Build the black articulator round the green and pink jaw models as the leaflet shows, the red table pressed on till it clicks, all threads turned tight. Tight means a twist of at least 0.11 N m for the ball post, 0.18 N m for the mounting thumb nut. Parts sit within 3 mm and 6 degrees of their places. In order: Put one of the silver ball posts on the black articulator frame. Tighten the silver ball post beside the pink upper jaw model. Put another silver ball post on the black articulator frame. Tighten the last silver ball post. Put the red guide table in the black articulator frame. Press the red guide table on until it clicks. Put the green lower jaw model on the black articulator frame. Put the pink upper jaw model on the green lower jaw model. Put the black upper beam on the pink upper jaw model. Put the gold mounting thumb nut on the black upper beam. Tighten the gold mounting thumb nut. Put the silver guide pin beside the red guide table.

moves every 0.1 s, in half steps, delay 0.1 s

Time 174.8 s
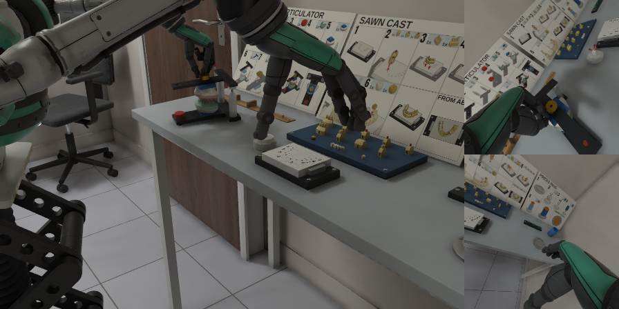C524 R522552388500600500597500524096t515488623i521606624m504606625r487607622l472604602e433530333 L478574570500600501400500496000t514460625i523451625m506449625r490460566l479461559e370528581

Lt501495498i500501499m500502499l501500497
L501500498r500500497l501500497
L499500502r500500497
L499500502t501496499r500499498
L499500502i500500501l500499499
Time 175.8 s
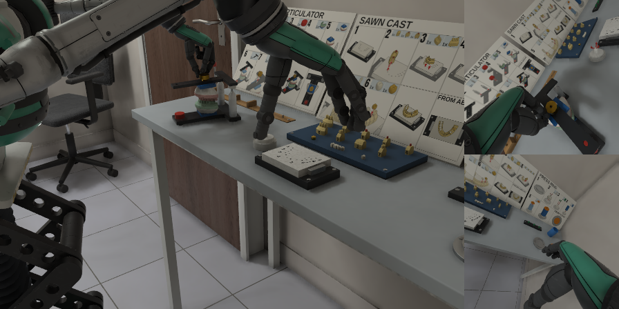C524 R522552388500600500597500524096t515488623i521606624m504606625r487607622l472604602e433530333 L478575573500600501400500496000t514460625i523452625m506450625r490459561l479460555e369529581

L499498502
L499498502
L501498503
L501498503
L499498502
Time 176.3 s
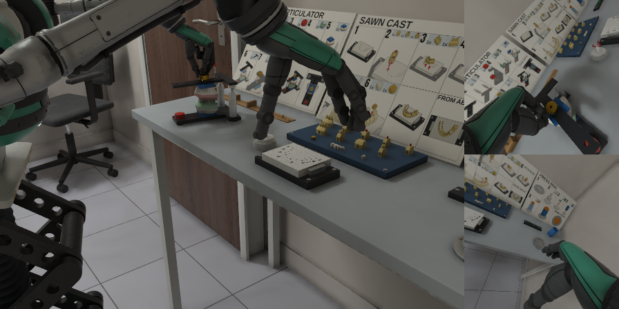C524 R522552388500600500597500524096t515488623i521606624m504606625r487607622l472604602e433530333 L478575574500600501400500496000t514460624i523452625m506450625r490459561l479460555e369529581

L499498502
L500498504
L501496507
L500490506
L500484504i500501499
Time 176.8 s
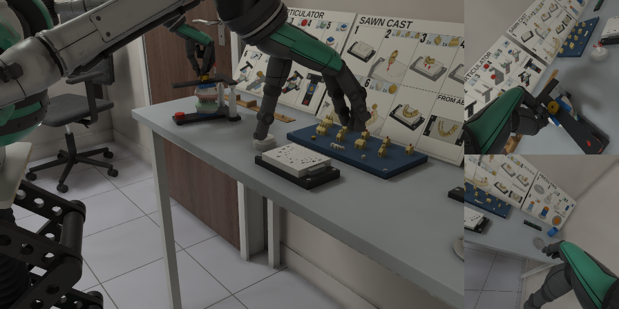C524 R522552388500600500597500524096t515488623i521606624m504606625r487607622l472604602e433530333 L478574575500600501400500496000t515460624i523451625m506450625r490459561l479460555e369529581

L499478502
L499476502
L500478500
L500484500
L500490500
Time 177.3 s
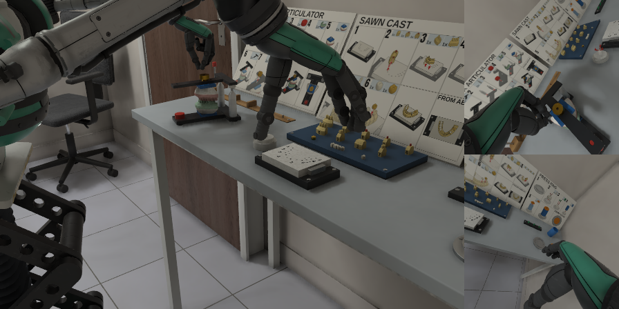C524 R522552388500600500597500524096t515488623i521606624m504606625r487607622l472604602e433530333 L478569576500600501400500496000t515459624i524450625m506450625r490459561l479460555e370528581

hold
hold
hold
L501500498500488500500t500497499i500501500m500501500
L502500496500474500500t500504500i501494501m500494501r500500502l500500502
L500498494500454500500t500515500i501483501m501483501l500500503
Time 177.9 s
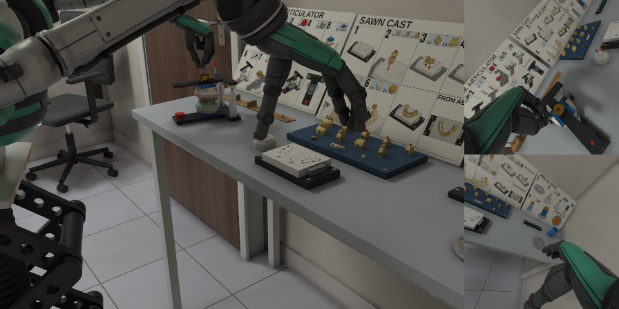C524 R522552388500600500597500524096t515488623i521606624m504606625r487607622l472604602e433530333 L478568576500600501400500493000t515459624i524450625m506450625r490459561l479460555e370527581

L501498492499434502500t500520500i500481501m501479500
L503498488499420502500i500483500m500483500r500500502
L503498488499414502500i499490499l500500502e548414489
L503498488499412502500r500500502e566412481
L503498488499410502500r500500502
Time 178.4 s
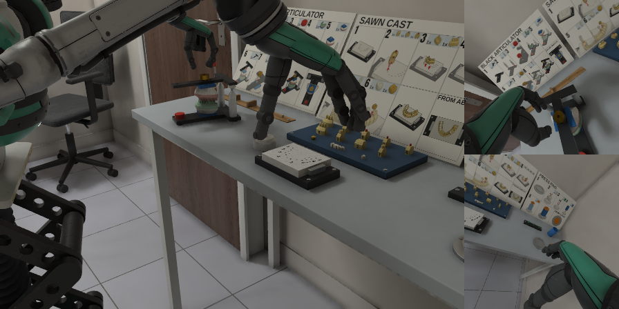C524 R522552388500600500597500524096t515488623i521606624m504606625r487607622l472604602e433530333 L479568573500600500424500435036t515479624i524428625m507427625r490459564l479460558e379511579

L505500489501410503500l500501501
L505500489501410503500r500501501
L505500489499410502500
L502502490500410500500
L502502490502410501500
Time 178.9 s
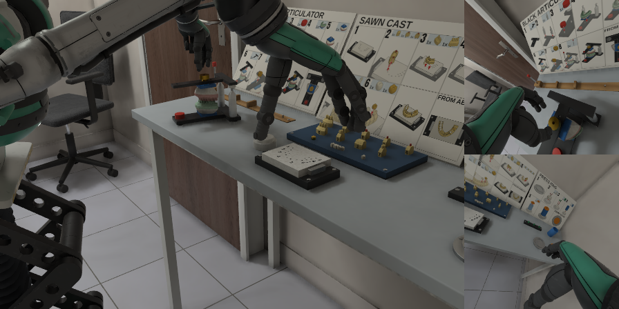C524 R522552388500600500597500524096t515488623i521606624m504606625r487607622l472604602e433530333 L480568570500600499493499400038t515480624i524427625m507427625r490460566l478461560e401496569

L502502490501412503500
L504502491499416502500
L503502493499422502500
L502502494501440503500
L502500496500462500500
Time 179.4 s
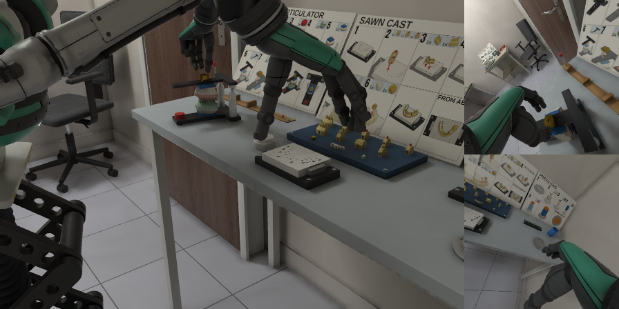C524 R522552388500600500597500524096t515488623i521606624m504606625r487607622l472604602e433530333 L481569567500600500561500421038t515480624i524427625m507427625r490460566l478461560e417496560

L501500498500482500500
hold
hold
hold
L497504501t500499500m500501500
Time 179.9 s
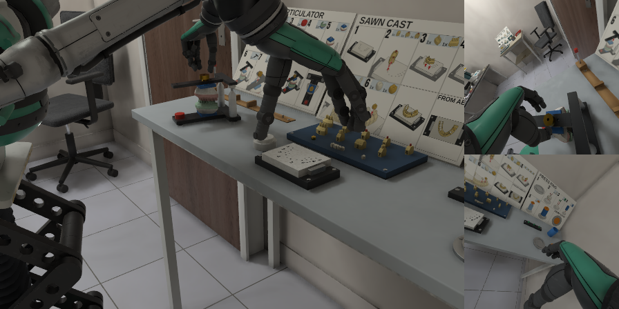C524 R522552388500600500597500524096t515488623i521606624m504606625r487607622l472604602e433530333 L481569567500600500570500429038t515480624i524427625m507427625r490460566l478461560e419497559

L497512501t501493499i500503500m499504499l501500499
L497520501t500498500i500501500m500503500l501500500
L498524499t500495499i500502500m500503499
L500520500t501488498i499506499m500506498r500499498l500499498
L500514500t500499500i500501500m500501500r500499500l499500500
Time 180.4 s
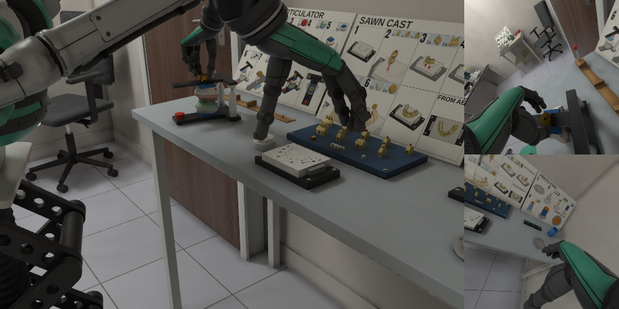C524 R522552388500600500597500524096t515488623i521606624m504606625r487607622l472604602e433530333 L481573567500600500570500429028t515474623i523430625m506432624r490460565l479461559e419498560

Lt501494499i500503500m500503500r500500499l500500499
Lt500507502i501498501m500496502r500500502l500500501
Lt500507501
Lt500508501i500498500l500500501
Lt500502500m500499500
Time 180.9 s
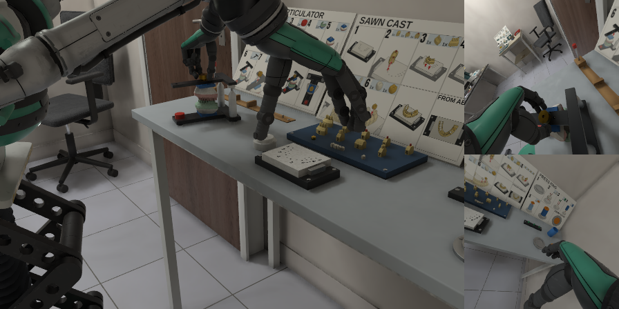C524 R522552388500600500597500524096t515488623i521606624m504606625r487607622l472604602e433530333 L480574567500600500570500429033t515478625i524430625m506430626r490460566l479461559e419498560

L499500502t500494500i500505500m500506500
L498500504i500505500
L498500504t500494500m500506500
Lt500498500i500505500m500506500
L499500502500502500500t500500499i500505500m500506500
